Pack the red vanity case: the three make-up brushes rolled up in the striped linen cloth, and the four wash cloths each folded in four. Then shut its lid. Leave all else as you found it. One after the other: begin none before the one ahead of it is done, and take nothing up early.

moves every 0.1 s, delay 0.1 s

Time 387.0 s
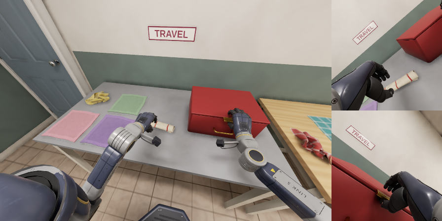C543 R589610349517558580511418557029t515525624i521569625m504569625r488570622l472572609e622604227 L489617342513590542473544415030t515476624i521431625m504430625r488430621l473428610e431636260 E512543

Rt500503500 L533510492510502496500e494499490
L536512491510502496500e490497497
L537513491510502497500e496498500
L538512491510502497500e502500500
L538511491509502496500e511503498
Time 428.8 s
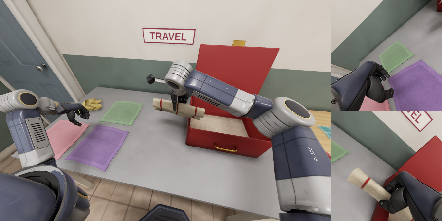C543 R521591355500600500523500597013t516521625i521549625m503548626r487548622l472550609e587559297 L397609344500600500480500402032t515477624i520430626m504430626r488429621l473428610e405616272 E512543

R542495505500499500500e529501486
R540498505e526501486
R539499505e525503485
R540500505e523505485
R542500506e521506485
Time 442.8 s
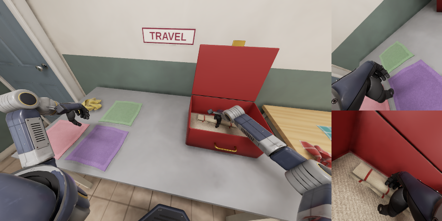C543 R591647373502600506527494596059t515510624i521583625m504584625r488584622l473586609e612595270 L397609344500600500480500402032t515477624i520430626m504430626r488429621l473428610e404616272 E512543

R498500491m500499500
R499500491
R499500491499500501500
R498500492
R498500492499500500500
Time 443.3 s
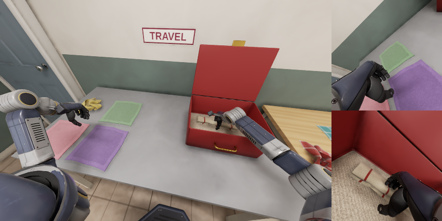C543 R590647369501600505527495596059t515510624i521583625m504584625r488584622l473586609e613596268 L397609344500600500480500402032t515477624i520430626m504430626r488429621l473428610e405616272 E512543

R498500492499500500500
R498500492
R499500493i499500500m500498500
R499500495499500500500
R500500497m500498501
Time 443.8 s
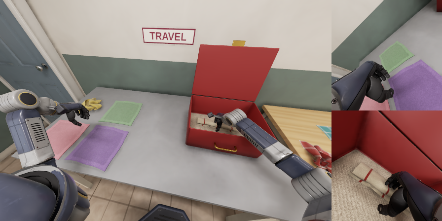C543 R589647365501600504527496596058t515510624i520583625m504583625r488584622l473586609e614597266 L397609344500600500480500402032t515477624i520430626m504430626r488429621l473428610e405616272 E512543

hold
hold
Ri501500500m500499500
hold
R501500501
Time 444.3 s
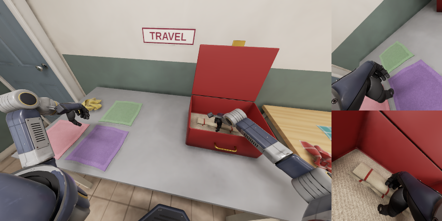C543 R589647365501600503527497596058t515510624i521583625m504583626r488584622l473586609e614597266 L397609344500600500480500402032t515477624i520430626m504430626r488429621l473428610e405616272 E512543

R502500504500499500500
R502500506501499500500e499496505
R502499507m500500499
R502499508m500501499
R502500508501499500500m500501500
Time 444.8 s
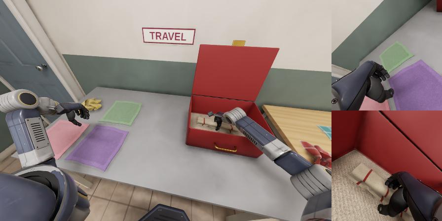C543 R590646369501600504526496596058t515510624i521583625m504582625r488584622l473586609e613595268 L397609344500600500480500402032t515477624i520430626m504430626r488429621l473428610e404616272 E512543

R503500508
R503500509
R503501509501500500500
R502501508501499500500m500501500
R502501508
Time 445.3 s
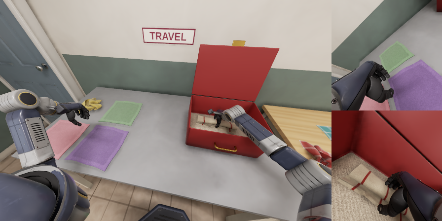C543 R591646374501600506525494597058t515510624i521583625m504582625r488584622l473586609e612595271 L397609344500600500480500402032t515477624i520430626m504430626r488429621l473428610e405616273 E512543

R503500508
R502499506501500500500
R501499503
R501499501
hold
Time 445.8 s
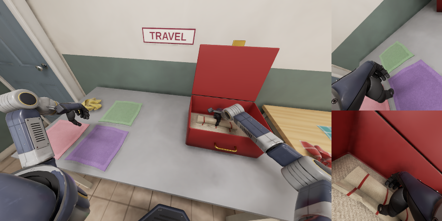C543 R592647378501600506525494597058t515510624i521583625m504583625r488584622l473586609e610594273 L397609344500600500480500402032t515477624i520430626m504430626r488429621l473428610e404616272 E512543

hold
hold
R500492498
R500483498501499500500e504492500
R501475497e506487501
R501470496
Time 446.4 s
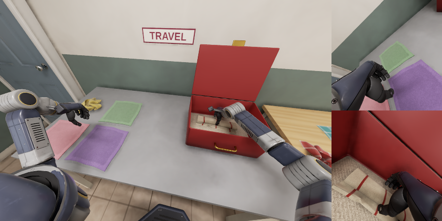C543 R592642377501600507524493597058t515510624i521583625m504583625r488584622l473586609e612591273 L397609344500600500480500402032t515477624i520430626m504430626r488429621l473428610e405616272 E512543

R499468496499499500500
R497468495
R496468494499499500500
R495468492499499500500e504483503
R495468491498499501500e504482502
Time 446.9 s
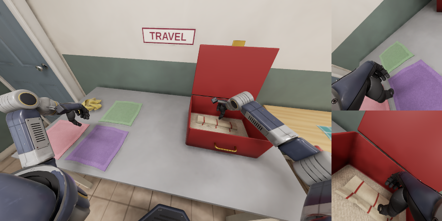C543 R590625375502600506522494597058t515510624i521583625m504583625r488584622l473586609e614583273 L397609344500600500480500402032t515477624i520430626m504430626r488429621l473428610e405616272 E512543

R494470491498499501500e502485503
R494477492e502489501
R496484494500499500500
R499491496
hold
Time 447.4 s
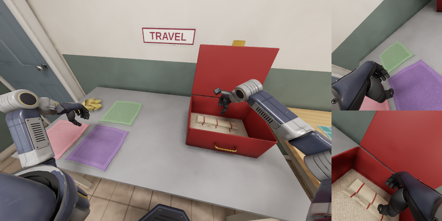C543 R588612372501600504521496598058t515510624i521583625m504583625r488584622l473586609e616578274 L397609344500600500480500402032t515477624i520430626m504430626r488429621l473428610e405616272 E512543

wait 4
R500500499
hold
R500500499
hold
hold
R502506501498500500500t500506500i500495500m500495500r500495500l500494500
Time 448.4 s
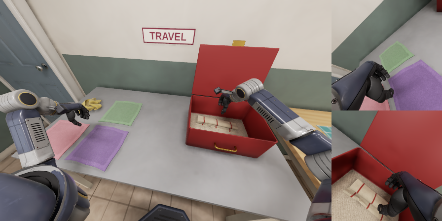C543 R587612371501600504520496598058t515510624i521583625m504583625r488584622l473586609e616578274 L397609344500600500480500402032t515477624i520430626m504430626r488429621l473428610e405616272 E512543

R504513504496501501500
R505520506495502502500i500495500m500495500r500495500l500495500
R507524508494502502500t500504500i500495500m500495500r500495500l500495500
R506526508493501501500t500504500i500495500m500495500r500495500l500495500
R506527507493501501500i500495500m500495500r500495500l500495500
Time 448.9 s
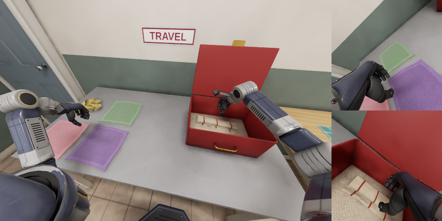C543 R590623375498600493523507597044t515517624i521576625m504576625r488577622l473577609e611581279 L397609344500600500480500402032t515477624i520430626m504430626r488429621l473428610e404616272 E512543

R505527507494502501500t500504500i500495500m500495500r500495500l500495500e486503512
R505527507495502501500t500504500i500495500m500495500r500495500l500495500e486503512
R505527506495502501500i500495500m500495500r500495500l500495500e484505512
R504526505495502502500t500504500i500495500m500495500r500495500l500495500
R503520504497502501500t500504500i500495500m500495500r500495500l500495500
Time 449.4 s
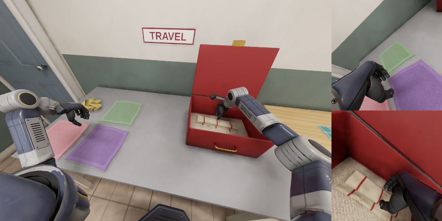C543 R592639379495598482526519595031t515522624i521568625m504568625r488569622l473570609e602583285 L397609344500600500480500402032t515477624i520430626m504430626r488429621l473428610e405616272 E512543

R502514501498501500500t500504500i500495500m500495500r500495500l500495500
R501506500t500504500i500495500m500495500r500495500l500495500
Rt500504500i500495500m500495500r500495500l500495500
Rt500504500i500495500m500495500r500495500l500495500
Rt500504500i500495500m500495500r500495500l500495500
